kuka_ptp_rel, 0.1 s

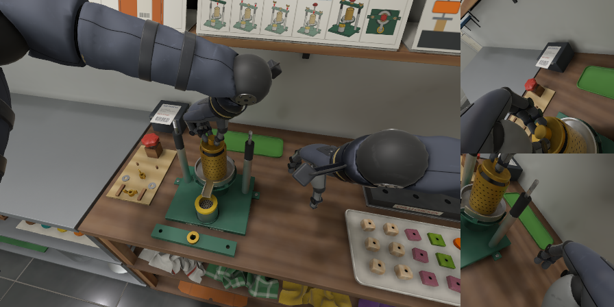R joints 92 53 -90 137 -123 75 -110, 430 -120 172, 0 0 -100, 94 33 0, 80, tips 16 -1 125, 24 94 126, 6 94 125, -10 40 66, -21 39 60. L joints 118 17 -113 105 86 -98 136, 509 96 215, 1 1 -100, -58 -81 -1, 14, tips 16 -32 124, 24 -62 125, 6 -59 125, -10 -43 56, -22 -42 51. Torso joints 641. Base. Camera 130 9 572, 68 8 -73, 11 -99 0

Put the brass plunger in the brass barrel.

L: PTP_REL {A1 -0.21, A2 -0.22, A3 -0.20, A4 0.12, A5 -0.27, A6 -0.05, A7 0.40}
L: GRIP(0.0)
